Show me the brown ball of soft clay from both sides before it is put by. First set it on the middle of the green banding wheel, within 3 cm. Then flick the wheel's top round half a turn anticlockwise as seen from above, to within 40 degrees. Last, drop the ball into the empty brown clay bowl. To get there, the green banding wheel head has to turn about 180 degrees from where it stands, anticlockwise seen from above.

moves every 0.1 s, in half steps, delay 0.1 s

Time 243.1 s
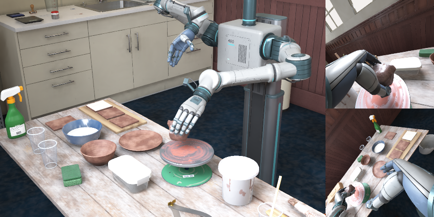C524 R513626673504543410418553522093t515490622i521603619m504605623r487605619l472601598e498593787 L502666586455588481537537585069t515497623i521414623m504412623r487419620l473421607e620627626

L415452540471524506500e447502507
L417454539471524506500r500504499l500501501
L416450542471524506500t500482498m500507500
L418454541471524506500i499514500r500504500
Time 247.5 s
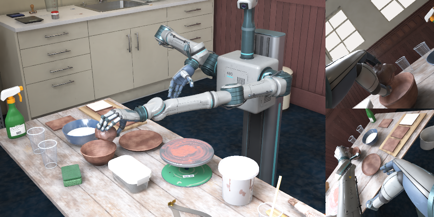C524 R512666672504543410418553522093t515490622i521603619m504605623r487605619l472601598e498633788 L438682608433566465558575532067t518497623i521415623m504414623r487421620l473424607e567668659

Lt498491499i500504500m501500500r500495501l499491499
Lt497503499i500492499m500490500r500485500l500484496
Lt497508499i500486498m500486500r500480499l500481494
Lt498509498i499487497m500487499
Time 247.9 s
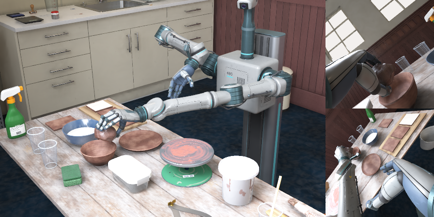C524 R512666673504543410418553522093t515490622i521603619m504605623r487605619l472601598e498633787 L438681608433566465557575532083t515502623i522405621m504403624r487405620l472406602e567668659

Lt499507499i500492498m500493499r500491499l500492496
R500502500 Lt500502499m500498499
hold
L501496502t500499500m500501500
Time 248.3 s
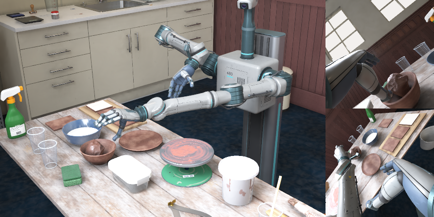C524 R512666673504543410418553522093t515490622i521603619m504605623r487605619l472601598e498633787 L438682608433566465558575532092t515506621i521400620m504399622r487399619l472401600e567668659

L506484503i500501500
L517468507499500498500
L533446516502500495500
L549432524504500491500
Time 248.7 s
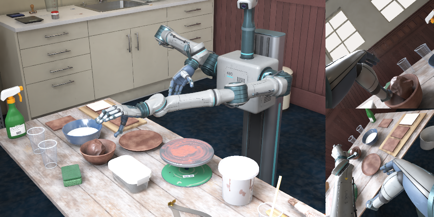C524 R512666673504543410418553522093t515490622i521603619m504605623r487605619l472601598e498633788 L442675610435567465559574532090t515505622i521401620m504399623r487399619l472401600e573662651

L564430532508500485500
L574436538510500481500e573428459
L575444540511502478500e568438471
L563454534509502479500e552452484
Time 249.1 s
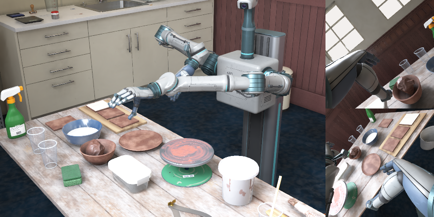C524 R513666673504543410418553522093t515490622i521603619m504605623r487605619l472601598e498634788 L459660618445578470568563537090t515505622i521401620m504400623r487399619l472401600e589647642

L544466524508500485500
L524482515504500491500
L509494504
hold
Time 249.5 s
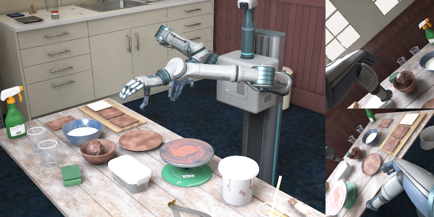C524 R512666673504543410418553522093t515490622i521603619m504605623r487605619l472601598e498633788 L464657620449581471572558538090t515505622i521401620m504400623r487399619l472401600e594642641

L500500500
hold
hold
hold
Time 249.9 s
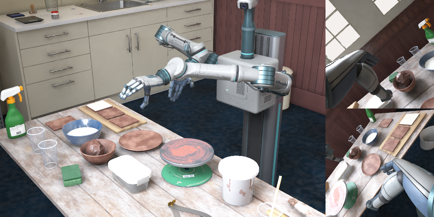C524 R512666673504543410418553522093t515490622i521603619m504605623r487605619l472601598e498633787 L464657621449581472572558538090t515505622i521401620m504400623r487399619l472401600e594642641

L499500498
hold
hold
hold
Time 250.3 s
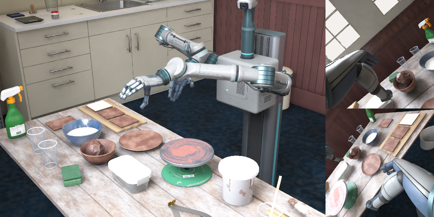C524 R512666673504543410418553522093t515490622i521603619m504605623r487605619l472601598e498633787 L464657620449581472572558538090t515505622i521401620m504400623r487399619l472401600e593642641

hold
hold
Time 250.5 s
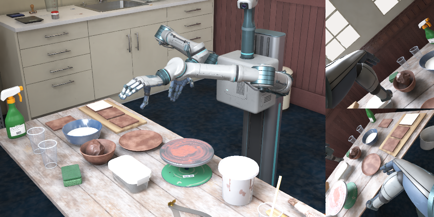C524 R512666673504543410418553522093t515490622i521603619m504605623r487605619l472601598e498633787 L464657620449581472572558538090t515505622i521401620m504400623r487399619l472401600e593642641

hold
hold
hold
hold
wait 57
done
